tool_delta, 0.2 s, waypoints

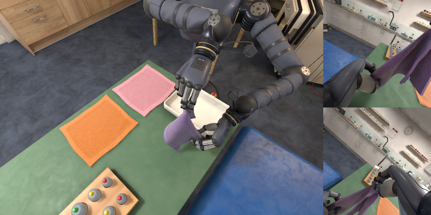R 77 387 266, -19 93 -33, -46 -38 -80, 0, tips 18 50 121, 24 56 126, 6 54 125, -10 43 56, -22 42 51. L 121 577 247, -84 53 8, 9 0 100, 3, tips 16 -41 122, 23 -59 124, 6 -59 124, -10 -43 56, -22 -42 51. Base. Camera 679, 0 83 56, 100 0 0

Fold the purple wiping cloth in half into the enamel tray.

R499500499t499505498i497492497m500494497 L500500499500500500497t500494498i499505499m499504499r499500500l501501500
